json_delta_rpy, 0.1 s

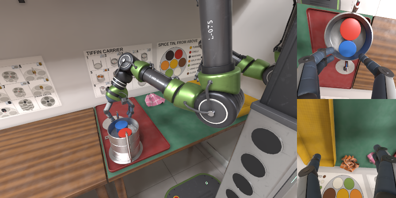R 417 -202 234, 18 0 -98, -17 99 -3, 126, tips 0 -75 146, 12 74 147, -12 74 147. L 291 392 193, 0 0 -100, -6 100 0, 60, tips 0 39 145, 12 -38 147, -12 -38 147. Base. Camera -228 466 570, 80 -33 -50, -40 -92 -4

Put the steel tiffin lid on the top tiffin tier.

{"left": {"position": {"x": 0.1, "y": 0.3, "z": 0.4}}}
